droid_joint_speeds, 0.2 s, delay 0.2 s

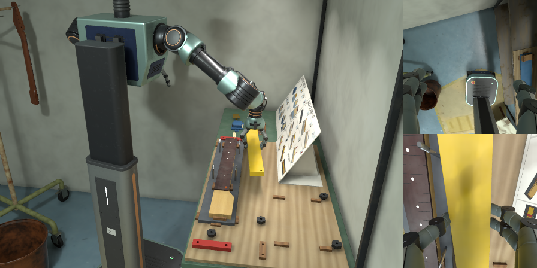R joints -24 59 101 55 -72 80, 329 -485 130, 0 0 -100, 35 -94 0, 52, tips 0 -34 145, 12 34 147, -12 34 147. L joints 38 -8 77 -7 -114 92, 594 183 277, 0 0 -100, 0 -100 0, 126, tips 0 75 145, 12 -74 147, -12 -74 147. Torso joints 890. Base. Camera -1228 -916 936, 83 37 -42, 41 -91 0

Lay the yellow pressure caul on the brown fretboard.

[-0.51, -0.09, 0.68, -0.42, 0.03, 0.70, 0.71, 0.000, 0.000, 0.000, 0.000, 0.000, 0.000, 0.000, 0.000, 0.000, 0.01, 0.00, -0.02, 0.00, 0.01, 0.00, 0.00, 0.000, 0.000, 0.000, 0.000, 0.000, 0.000, 0.000, 0.000, 0.000, 0.000, 0.000, 0.000, 0.00]
